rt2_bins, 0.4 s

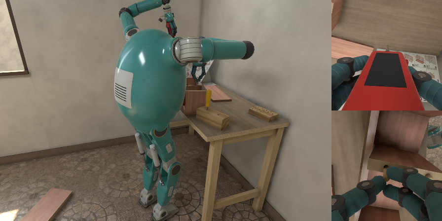R 330 -22 960, -3 1 -100, -93 36 3, 0, tips 0 -9 144, 12 8 146, -12 2 144. L 422 352 1230, 31 3 -95, 21 97 10, 35, tips 0 26 144, 12 -26 146, -12 -26 146. Base. Camera -680 -908 1325, 58 70 -41, 77 -64 1

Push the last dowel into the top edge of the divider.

0 127 127 126 128 128 128 255 128 128 128 128 128 128 128 128 128 128 128 128 128 128 128 215 128 128 128 128 128 128 128 128 128 128 128 128
